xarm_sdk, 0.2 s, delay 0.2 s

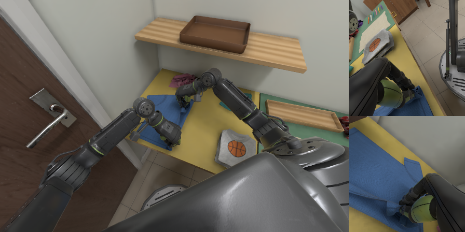R 487 -247 61, 0 0 -100, 73 68 0, 0, tips 15 39 125, 22 50 126, 5 50 126, -12 47 121, -27 48 109. L 316 -110 37, -1 0 -100, 71 70 0, 0, tips 15 -38 124, 21 -50 126, 5 -50 125, -13 -46 122, -28 -49 109. Base. Head -23 54. Camera 89 -31 587, 54 -23 -81, -39 -92 0
right.set_servo_cartesian([487.0, -247.0, 61.4, -179.9, 0.1, 132.7])
right.set_gripper_position(0)
right.move_thumb(14.5, 38.8, 124.8)
right.move_index(21.5, 49.9, 125.6)
right.move_middle(5.0, 49.9, 125.8)
right.move_ring(-12.5, 46.9, 121.2)
right.move_little(-27.2, 48.5, 109.3)
left.set_servo_cartesian([316.1, -109.9, 36.5, -179.9, -0.3, 134.5])
left.set_gripper_position(0)
left.move_thumb(14.6, -37.6, 124.4)
left.move_index(21.4, -50.0, 125.6)
left.move_middle(4.6, -50.5, 125.0)
left.move_ring(-12.5, -46.5, 122.1)
left.move_little(-27.9, -49.1, 109.2)
base.move(0.0, 0.0, 0.0)
head.move(-23.1, 54.1)

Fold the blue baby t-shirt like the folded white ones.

right.set_servo_cartesian([497.8, -237.2, 43.6, -180.4, 0.1, 136.0])
right.move_thumb(18.8, 73.3, 107.3)
right.move_index(19.0, 29.7, 115.7)
right.move_middle(5.0, 39.5, 120.6)
right.move_ring(-12.5, 46.7, 121.1)
right.move_little(-27.1, 48.4, 109.3)
left.set_servo_cartesian([318.5, -107.4, 30.7, -179.9, -0.3, 134.5])
left.move_thumb(19.5, -71.0, 107.7)
left.move_index(18.6, -29.2, 115.3)
left.move_middle(4.9, -41.8, 120.2)
left.move_ring(-12.5, -46.4, 122.1)
left.move_little(-27.8, -49.1, 109.2)
